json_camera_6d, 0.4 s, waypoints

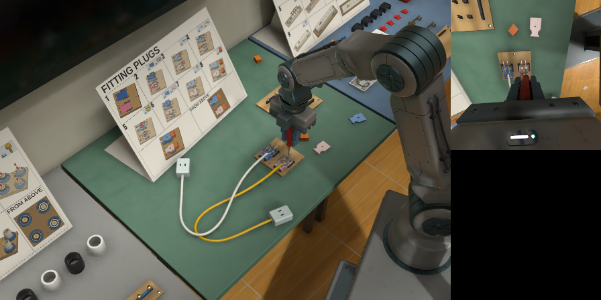R 168 -30 1416, 3 65 76, 74 50 -45, 20. Base. Camera 1932, -2 -65 -76
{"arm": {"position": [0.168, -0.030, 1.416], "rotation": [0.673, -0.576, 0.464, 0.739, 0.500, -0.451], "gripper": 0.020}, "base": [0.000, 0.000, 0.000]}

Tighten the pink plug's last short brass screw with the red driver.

{"arm": {"position": [0.168, -0.032, 1.414], "rotation": [0.838, -0.431, 0.334, 0.544, 0.629, -0.555], "gripper": 0.015}, "base": [0.000, 0.000, 0.000]}
